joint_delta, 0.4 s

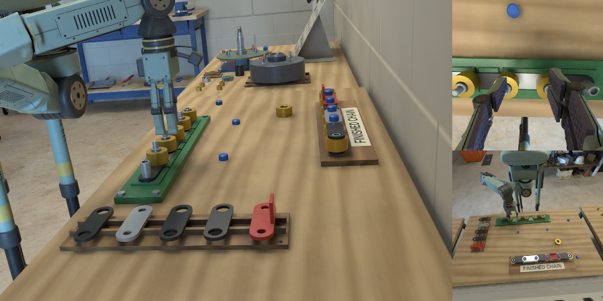R joints 87 110 -63 126 -58 98 39, 544 -95 100, 0 0 -100, 13 -99 0, 56. Torso joints 581. Base. Camera 933 -1031 380, -26 90 -33, 96 25 -9

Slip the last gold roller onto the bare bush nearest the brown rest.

R306522446453479471611500 T501 B500500500
